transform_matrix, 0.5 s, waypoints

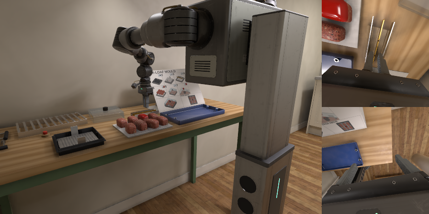R 427 -467 1163, 0 0 -100, 0 -100 0, 110. L 577 73 946, 0 0 -100, 100 -8 0, 14. Base. Camera -410 699 1237, 77 -58 -25, -60 -80 -2
right matrix: 1.000 -0.001 0.000 0.427 -0.001 -1.000 0.000 -0.467 0.000 0.000 -1.000 1.163; gripper: 0.110
left matrix: 0.076 0.997 0.000 0.577 0.997 -0.076 -0.002 0.073 -0.002 0.000 -1.000 0.946; gripper: 0.014
base: 0.000 0.000 0.000

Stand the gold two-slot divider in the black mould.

right matrix: 1.000 -0.001 0.000 0.428 -0.001 -1.000 0.000 -0.467 0.000 0.000 -1.000 1.163
left matrix: 0.077 0.997 0.000 0.579 0.997 -0.077 -0.002 0.071 -0.002 0.000 -1.000 0.909
